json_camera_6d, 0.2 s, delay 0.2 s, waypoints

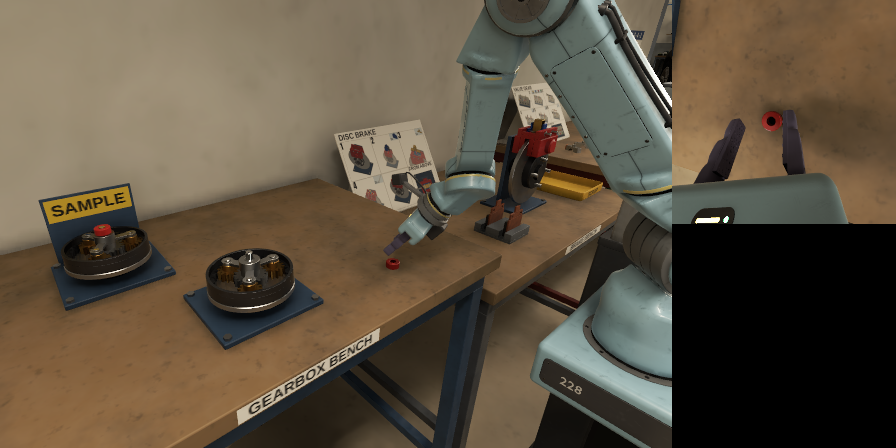R 132 31 830, -56 58 59, 47 -36 80, 46. Base. Camera 431, 1 -91 -42
{"arm": {"position": [0.132, 0.031, 0.830], "rotation": [-0.680, -0.729, 0.073, 0.474, -0.363, 0.802], "gripper": 0.046}, "base": [0.000, 0.000, 0.000]}

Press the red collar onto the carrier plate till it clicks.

{"arm": {"position": [0.128, 0.053, 0.834], "rotation": [-0.682, -0.728, 0.073, 0.474, -0.363, 0.802], "gripper": 0.046}, "base": [0.000, 0.000, 0.000]}
